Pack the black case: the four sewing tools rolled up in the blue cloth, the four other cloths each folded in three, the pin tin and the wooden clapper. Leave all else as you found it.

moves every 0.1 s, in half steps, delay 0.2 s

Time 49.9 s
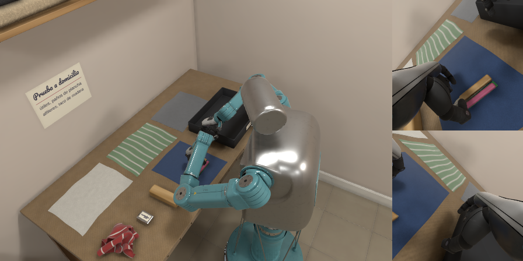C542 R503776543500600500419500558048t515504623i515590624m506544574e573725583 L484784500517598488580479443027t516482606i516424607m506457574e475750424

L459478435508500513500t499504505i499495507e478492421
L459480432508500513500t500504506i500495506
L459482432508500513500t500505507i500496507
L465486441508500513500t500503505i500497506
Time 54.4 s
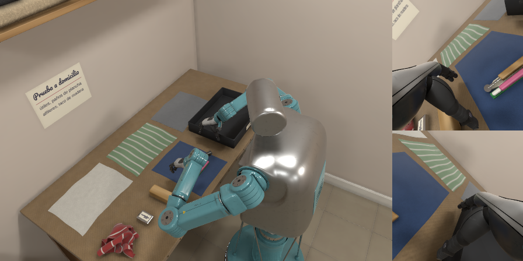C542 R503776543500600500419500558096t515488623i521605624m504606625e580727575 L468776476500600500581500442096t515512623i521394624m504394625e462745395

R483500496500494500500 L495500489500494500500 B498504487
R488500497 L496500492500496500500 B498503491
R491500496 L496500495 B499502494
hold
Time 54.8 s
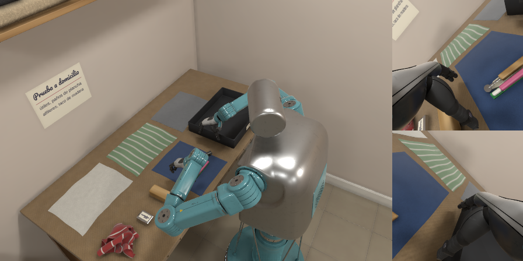C542 R503776543500600500419500558096t515488623i521605624m504606625e583727571 L468776476500600500581500442096t515512623i521394624m504394625e459744396

L500500500
hold
R500500500
hold
hold
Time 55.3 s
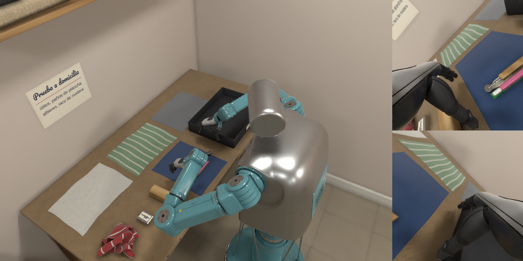C542 R503776543500600500419500559096t515488623i521605624m504606625e583728571 L468776476500600500581500441096t515512623i521394624m504394625e458744395

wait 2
R502500487t500502501i500498501m500497500 L504502498t500497501i500502501m500503500
R504500476t500505501 L508504498t500495501i500505501
R506502466m500499500 L511508498t500496501m500501500
R505502460t500512503i500495502m500498501 L512508496t500491502i500506501m500501500
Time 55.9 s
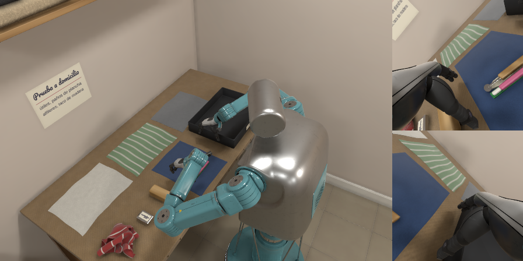C542 R503776541500600500419500559096t515489623i521604625m504605625e583728571 L469777475500600500581500441096t515511623i521395625m504395625e459744395

R505502456t500502500i500497500m500497500 L513510494t500497500i500497499m500502500
R507502454t500502500i500497500m500495500 L515510496t500496500i500497498m500505500
R509504453m500496500 L518510495t500498499i500496498m500505500
R510504456t500502500i501500499m500495500 L519512493500498500500t500496500i500500498m500505500
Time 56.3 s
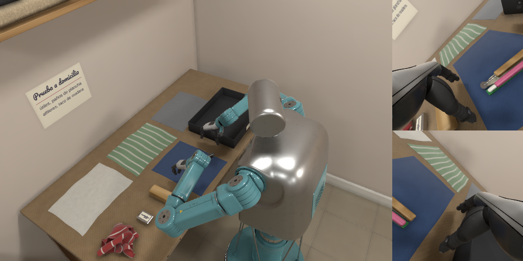C542 R504777533500600500419500559088t515497625i520598627m504602625e578730569 L471778475500600500581500442088t515504625i521404627m504398625e459746395

R511504462t500503500i501496499m500495500 L519512493t500496500i500503498m500505500
R510504466i501497498m500495500 L518512495t500495500i500505498m500505500
R512504472t500503499i500507498m500495500 L518512495t500496500i500501499m500505500
R512506474t500505499i500513498m500495500e487504494 L519514493t500496500i500505500m500505500
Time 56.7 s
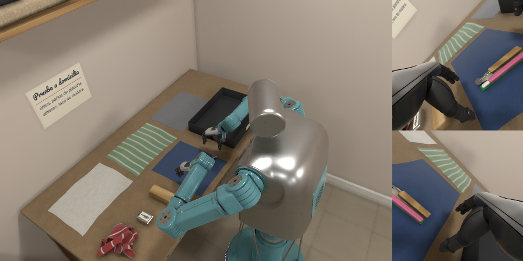C542 R506777524500600500419500559080t515499625i521592627m504595625e573734567 L475781473500600500582500442078t515499624i521407626m504404625e461748396

R513510477t500503500m500495500 L521512494502500501500t500496500i500505500m500505500
R514514478t500505500m500495500 L521512494t500496500i500506500m500505500
R517516478500498500500t500505500m500495500 L521514494t500496500i500505500m500505500
R514516478m500495500 L519512493t500496500i500505500m500505500
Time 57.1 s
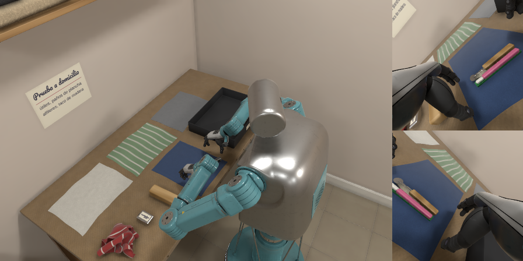C542 R509779518500600500419500559078t515503624i521604625m504589625e570735565 L479783472499600501582501442067t515494624i521413625m504411625e462750396

R513518480t500504500m500495500 L519512493499498502500t500496500i500505500m500505500
R513520480502500501500t500505500m500495500 L519512493t500496500i500505500m500505500
R515520481m500495500 L518512495t500496500i500504500m500505500
R515520481500498500500t500506500m500495500 L516510494t500496500i500505500m500505500
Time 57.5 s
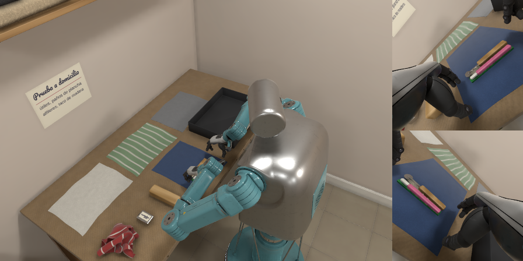C542 R512783514500600500419500558070t515509624i521604625m504583625e569739563 L483786471499600501582501443057t515490624i521419625m504417625e464753396

R513520484500498500500t500503500m500495500 L515510496t500496500i500504500m500505500
R512518486t500505500m500495500 L514510497t500496500i500505500m500505500
R511516488t500505500i500497501m500498500 L512508496t500496500i500504500m500505500
R508514488t500508499i500490502m500497499 L511506495t500496500i500505500m500505500e501502503
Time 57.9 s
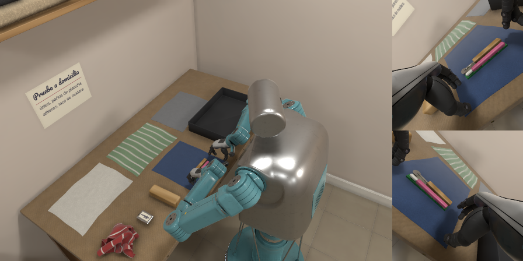C542 R514787510499600501418499557061t515514624i521604625m504576625e569743561 L487788470499600501582501443046t515485624i521424625m504423625e466755396

R507512490500498500500t500499500i500497500m500498500 L509506497t500496500i500504500m500505500e499500502
R506508492t500502500i500495499m500495500 L506506499t500496500
R503504495i500492499 Lt500495500
R501502498i500489500 Lt500495499i500504499m500502499
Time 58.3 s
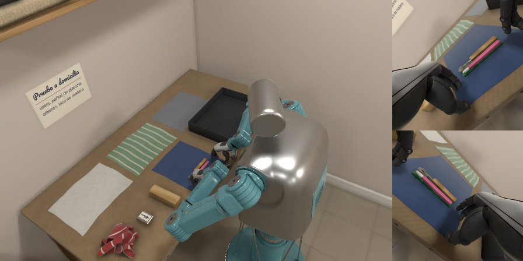C542 R516790508499600501418499557052t515519624i521598626m504573625e569745560 L489790469499600501582501443035t515480624i521430625m505430625e466756397

Rt500502500i500488500 L500500500t501486497i500510498m500505499
Rt500502500i500488500 Lt500498500i500501500m500501500
Rt500502500i500488500 Lt500503501i500496501m500498501
Rt500503500i500488500
